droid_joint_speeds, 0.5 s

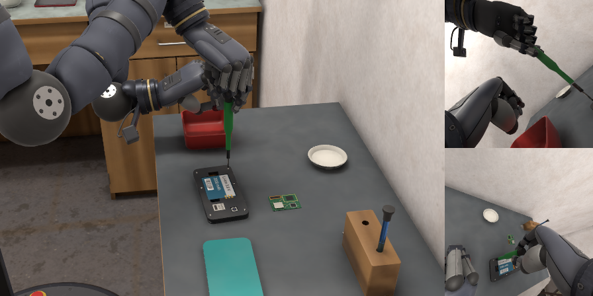R joints 27 9 -60 104 -12 -108 73, 459 -39 1021, -1 -12 -99, 93 -37 4, 2, tips 15 35 124, 16 59 125, 6 45 63, -10 43 56, -22 42 50. L joints 19 18 -87 81 -76 -91 107, 460 76 962, 84 25 -49, -51 3 -86, 0, tips 21 -44 80, 18 -48 125, 6 -43 74, -10 -40 67, -22 -39 60. Torso joints 920. Base. Camera 509 -868 1489, -6 83 -56, 100 7 -1

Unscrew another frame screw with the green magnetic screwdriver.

[-0.01, 0.00, 0.00, -0.02, -0.01, 0.02, 0.01, 1.00, 0.000, 0.000, 0.000, 0.000, 0.000, 0.000, 0.000, 0.000, 0.000, 0.000, 0.000, 0.000, 0.000, 0.000, 0.000, 0.00, 0.00, 0.00, 0.00, 0.00, 0.00, 0.00, 1.00, 0.000, 0.000, 0.000, 0.000, 0.000, 0.000, 0.000, 0.000, 0.000, 0.000, 0.000, 0.000, 0.000, 0.000, 0.000, 0.000, 0.000, 0.000, 0.000]
